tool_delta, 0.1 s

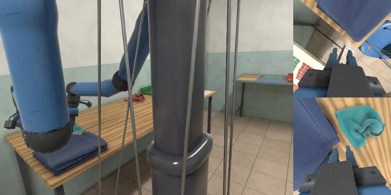R -459 379 963, -31 92 26, -41 -37 83, 24. L -476 330 642, -16 98 13, 95 19 -23, 30. Base. Camera 505, -1 26 97, 100 5 0

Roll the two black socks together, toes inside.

R495508488502499512505 L501492498498499486500 B500500500
